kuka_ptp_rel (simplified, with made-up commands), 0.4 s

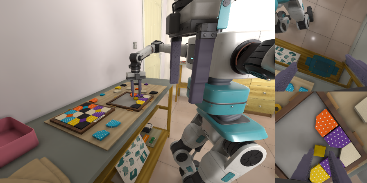R joints 103 51 -110 110 -86 78 131, 436 -238 852, 1 0 -100, -96 -27 -1, 39. L joints 122 67 -84 118 120 -115 58, 321 299 1081, 0 0 -100, 0 100 0, 128. Torso joints 307. Base. Camera 440 590 1180, -2 -94 -34, -100 3 -4

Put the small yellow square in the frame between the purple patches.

R: PTP_REL {A1 -0.40, A2 -1.73, A3 -0.05, A4 -3.11, A5 4.90, A6 4.79, A7 -2.62}
